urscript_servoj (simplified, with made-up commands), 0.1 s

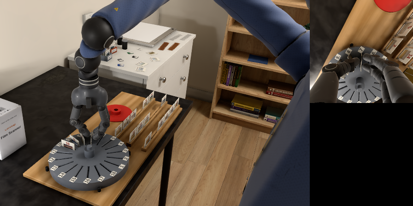R joints 121 6 -118 103 -60 26 -34, 692 117 72, -1 -1 -100, -78 -63 1, 7, tips 0 -16 176, 15 14 178, -15 14 178. Torso joints 460. Camera 64 755 700, 45 -74 -50, -83 -55 7
servoj([2.1153, 0.1056, -2.0578, 1.7891, -1.0537, 0.4458, -0.5901])
rq_move(243)
set_thumb([0.000, -0.016, 0.176])
set_index([0.015, 0.014, 0.178])
set_middle([-0.015, 0.014, 0.178])
set_torso([0.460])

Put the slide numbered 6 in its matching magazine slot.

rq_move(238)
set_thumb([0.000, -0.017, 0.176])
set_index([0.015, 0.015, 0.178])
set_middle([-0.015, 0.016, 0.178])
